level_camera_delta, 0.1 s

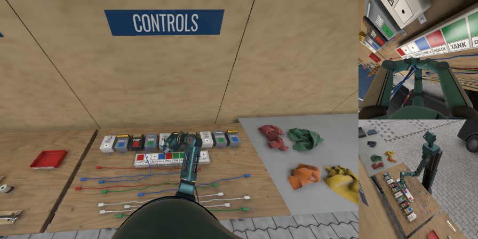R -86 672 384, -55 83 -4, 44 25 -86, 5, tips 0 -14 151, 3 2 146, -13 7 151. Base. Camera 800, 0 72 70, 100 0 0

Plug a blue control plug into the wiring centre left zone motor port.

R492534517501501502495t499518490i496496498m520482484 B500500500
